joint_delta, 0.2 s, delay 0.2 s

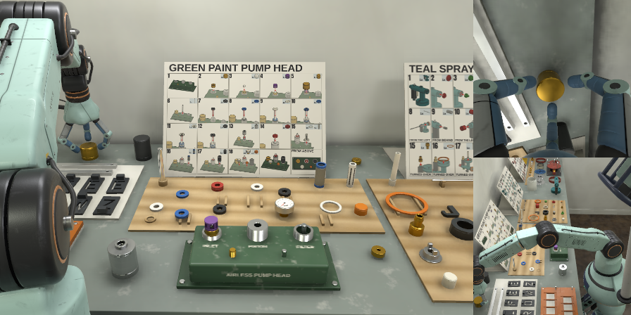R joints -17 56 52 -3 56 57, 664 201 29, 14 4 -99, 76 -64 8, 55, tips 0 -35 137, 31 17 137, -31 18 137. Torso joints 280. Base. Camera -334 -246 501, 89 3 -45, 3 -100 0

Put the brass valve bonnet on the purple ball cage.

R500505502499492501489t500503497i493496496m507496496 B500500500
